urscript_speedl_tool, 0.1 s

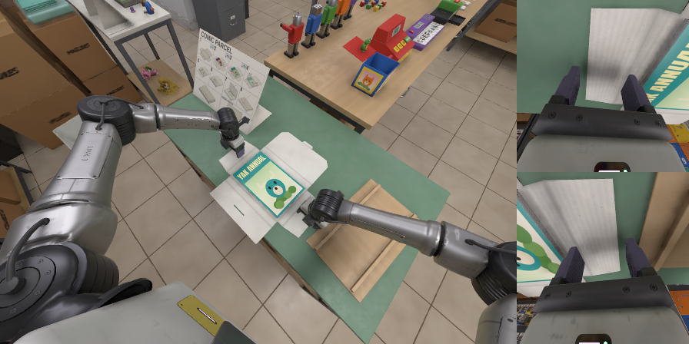R 190 653 129, -3 100 3, 70 4 -71, 68. L -105 653 427, 3 100 -3, 70 -4 -71, 68. Base. Camera 1526, 0 90 43, 100 0 0

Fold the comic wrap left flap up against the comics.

speedl(in_tool([0.005, 0.109, -0.006, 0.00, 0.01, 0.15]), a=5) # right
rq_move(71) # right
speedl(in_tool([0.075, 0.106, 0.003, 0.00, 0.00, 0.16]), a=5) # left
rq_move(71) # left
set_base([0.005, 0.041, 0.17])
